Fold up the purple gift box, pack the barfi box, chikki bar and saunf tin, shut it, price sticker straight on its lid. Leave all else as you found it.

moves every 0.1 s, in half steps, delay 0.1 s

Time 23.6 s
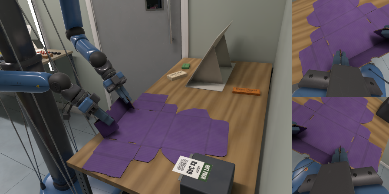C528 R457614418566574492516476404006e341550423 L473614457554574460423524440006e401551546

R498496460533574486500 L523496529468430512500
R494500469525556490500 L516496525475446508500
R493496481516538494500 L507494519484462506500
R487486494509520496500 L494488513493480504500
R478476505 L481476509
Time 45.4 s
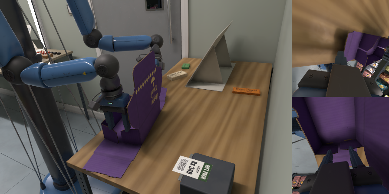C528 R467612404501600499594499465054e389554419 L500616493487583446470444422000e430555522

L479466440479494501500
L478478436482494499500
L480498443485496500500
L483520454491498502500
L491536473495500503500
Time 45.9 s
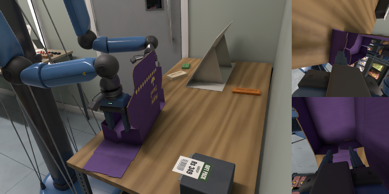C528 R467612404501600500594499465054e389554419 L495611478489572432474432432000e423556521

L499550496
R496516501 L505532503500500500540
L503502503501500498540
L502488501502500499540
L501492498502500501540
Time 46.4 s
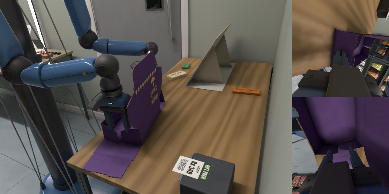C528 R467612404501600500594499465054e389554419 L494616477489571431474430433012e424556521

L501498498500500500540
L501500498500500500540
L501500498500500500532
hold
hold
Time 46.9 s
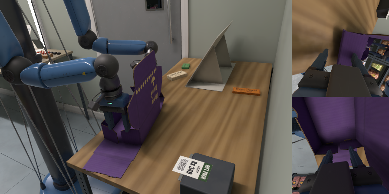C528 R467612403501600499594499465055e389554419 L494616477489571431474431433079e423556521

hold
L494482476
L487466455
L482472443
L479484439500500500491
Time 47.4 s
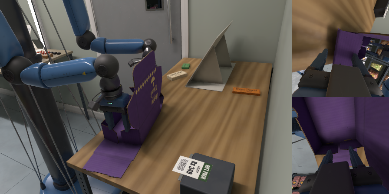C528 R467612404501600499594499465054e389554419 L492611471489572431474431433079e421556521

L480494443504500499500
L482502450511500497481
L487504457519498493500
L488506466524498488494
L494510476528494481500
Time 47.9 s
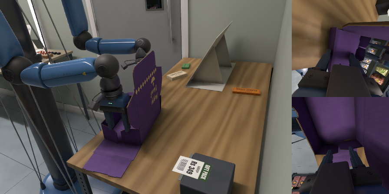C528 R467612404501600500594499465054e389554419 L487610458493579440472440425056e417556521

L502514486530492475495
L508522492533490463500
L514528493535488455493
L516530496526490455500
L518534496517494459497
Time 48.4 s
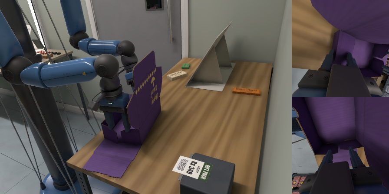C528 R467612404501600500594499465054e389554419 L488614455526591467466476409044e412556525

L518536496516496465500
L516532496516496469500
L512526501519498474500
L509518505520500478482
L509510506514500487500
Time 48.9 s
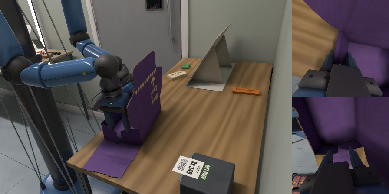C528 R467612404501600500594499465054e389554419 L491622455554582482465503407036e412556527

L509504506508500494490
L508504510507498496490
L509502513507496498490
L509502515506496500490
L509504515504498499490
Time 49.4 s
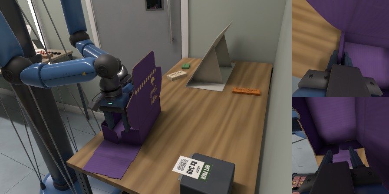C528 R467612404501600500594499465054e389554419 L492621456556581482464504407020e411555528

L508506510502498501491
L505504505499498502492
L505504505498498501493
L505506505497498503493
L505506505498498501494
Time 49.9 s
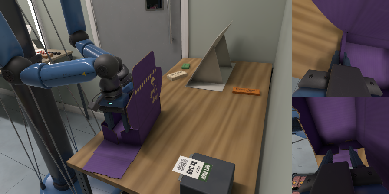C528 R467612404501600500594499465054e389554419 L492622457556581479464501407013e410555528

hold
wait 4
L502520507
L502534507
L504542507
L502546507501500502508
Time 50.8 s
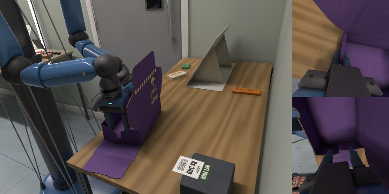C528 R467612404501600500594499465054e389554419 L492622457556580478464500407014e410555528

L502546507
L502544507
L503540505
hold
hold
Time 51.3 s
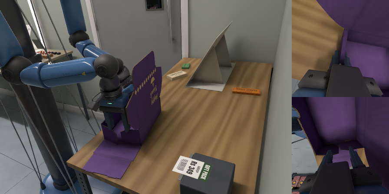C528 R467612404501600499594499465054e389554419 L492624457553582479464500407014e411555527

R498504501 L507518506
R497492497501500502540 L507502506
R486488474502502501500 L505498503
R479488455
R483514471500502500500
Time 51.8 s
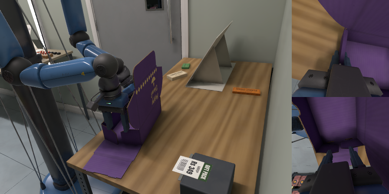C528 R466610401500600500593500464057e388555419 L492624457553582479464500407014e410556528

R496536499
R511534528
R522518551 L503504503
R523508562
R520504565
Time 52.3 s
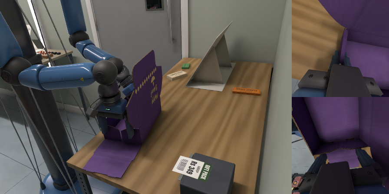C528 R466616403500600500593500464094e388555419 L492624457554581479464500407014e410555528

R516502558
R508500546
R503500526
R502498509
R502488494
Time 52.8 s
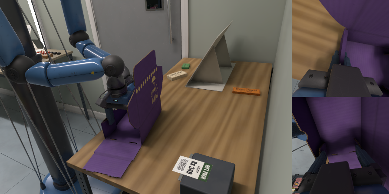C528 R469616416500600500593500464094e390554421 L492624457554581479464500407014e410555528

R499474481
R494458467
R487454455500506500460
R480474445501530502460
R471498436501556502460
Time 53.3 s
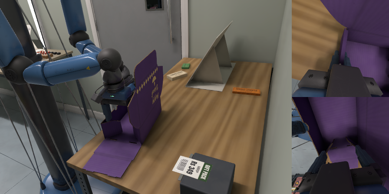C528 R468608410501600500592500462094e389554420 L492624457554581479464500407014e410555528

R466514425501576502500
R463522414501588502460
R465530408499590502460
R466536404499590502460
R468536396500592500460
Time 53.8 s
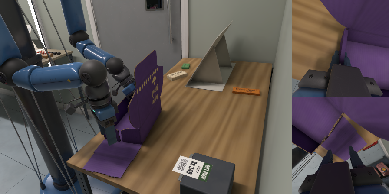C528 R459612388499600503544503410054e385555417 L492624457554581479464500407014e410555528

R472534397500590500460
R479542424501578502471
R487550455499562502500
R493534480498536499500
hold
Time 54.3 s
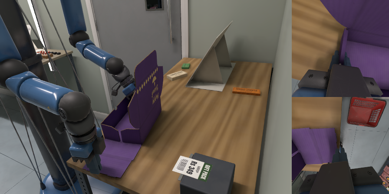C528 R451623366501600504468504405000e388554411 L492624457554581479464500407014e410555528

hold
hold
hold
hold
R504512501500498500500 L502504501499498498490
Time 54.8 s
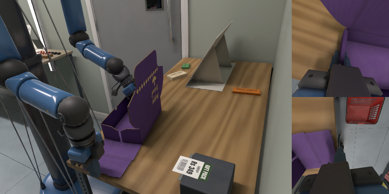C528 R451625365501600503463503407000e388554411 L492624457554581479464500407014e410555528

R503524503
R501522502500498500500
R501514502
R506506510
R507502519
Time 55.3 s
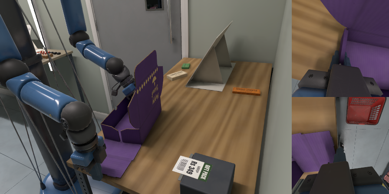C528 R452629366501600503465503406000e389554411 L492624457554581479464500407013e410555528

hold
R502500507502500501500
R502496507509500498500
R502488507514500495500
R502480509527500491500 L502502501499500498500
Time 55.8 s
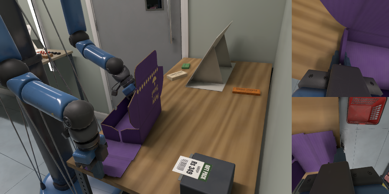C528 R453629367502600505464505407000e389554411 L492624457554582480464500407013e410555528

R501476511539500486500
R503470513545500479500
R504464516548502476500
R509462521546502475500
R511460530539504477500
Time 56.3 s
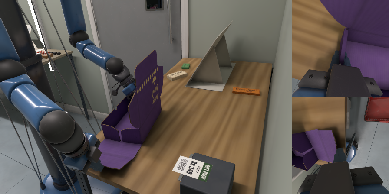C528 R453621369517591537467541415000e390553405 L492624457554581480464500407013e410555528

R514458541528506481500
R517460552519506484500
R521470560514506487500
R523486562513504489500
R520508551510502492500
